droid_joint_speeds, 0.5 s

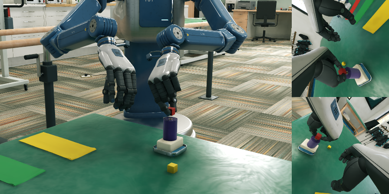R joints 50 34 -42 84 42 -67 -3, 902 -269 677, 12 -18 -98, 86 50 1, 90, tips 21 11 177, 30 122 178, 5 122 178, -18 123 173, -39 126 155. L joints 60 9 -67 73 27 -66 13, 895 -77 643, 24 29 -93, -77 64 0, 9, tips 22 -46 177, 22 -88 178, 9 -64 91, -15 -60 81, -31 -59 73. Torso joints 172. Camera 2164 -362 1025, -96 15 -25, 15 99 1

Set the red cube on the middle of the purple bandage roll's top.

[0.00, 0.00, 0.00, 0.00, 0.00, 0.00, 0.00, 0.34, 0.000, 0.000, 0.000, 0.000, 0.000, 0.000, 0.000, 0.000, 0.000, 0.000, 0.000, 0.000, 0.000, 0.000, 0.000, -0.01, 0.00, 0.00, -0.01, -0.01, 0.02, 0.00, 1.00, 0.000, 0.000, 0.000, 0.000, 0.000, 0.000, 0.000, 0.000, 0.000, 0.000, 0.000, 0.000, 0.000, 0.000, 0.000, 0.000]
